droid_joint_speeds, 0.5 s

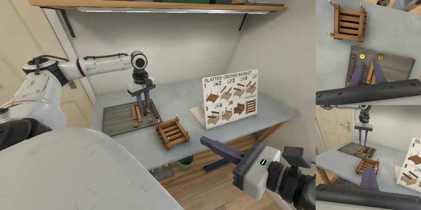R joints 92 43 -108 125 -123 12 -154, 394 75 181, 19 89 -42, 98 -21 0, 0. L joints 99 79 -96 108 92 -92 -69, 401 413 128, 0 0 -100, -99 14 0, 30. Torso joints 391. Base. Head 43 40. Camera 132 58 520, 56 52 -64, 68 -73 0

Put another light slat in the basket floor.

[0.00, 0.00, 0.01, 0.00, -0.01, 0.00, 0.00, 1.00, -0.30, 0.15, -0.12, -0.03, -0.17, 0.38, -0.81, 0.77, 0.000, 0.000, 0.000, 0.000, 0.00, 0.00]
